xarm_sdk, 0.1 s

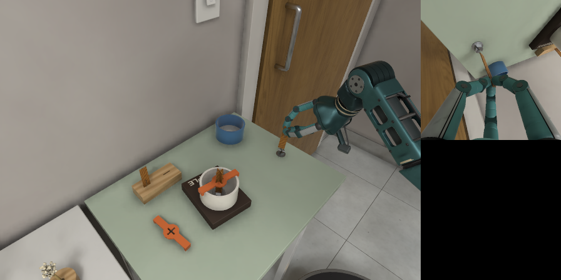R 420 -195 96, 75 2 -66, 56 52 65, 0, tips 0 -6 153, 9 5 152, -6 4 152. Camera 350 416 558, 34 -67 -66, -89 -46 1
arm.set_servo_cartesian([420.4, -194.8, 96.4, 135.7, 22.0, 112.8])
arm.set_gripper_position(0)
arm.move_thumb(0.0, -6.4, 152.6)
arm.move_index(8.9, 5.1, 152.1)
arm.move_middle(-6.5, 3.7, 151.9)

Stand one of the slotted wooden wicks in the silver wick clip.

arm.set_servo_cartesian([420.3, -194.8, 94.7, 136.7, 22.0, 113.7])
arm.set_gripper_position(3)
arm.move_thumb(0.0, 3.7, 146.8)
arm.move_index(-3.6, -2.0, 144.7)
arm.move_middle(4.4, -2.2, 144.9)
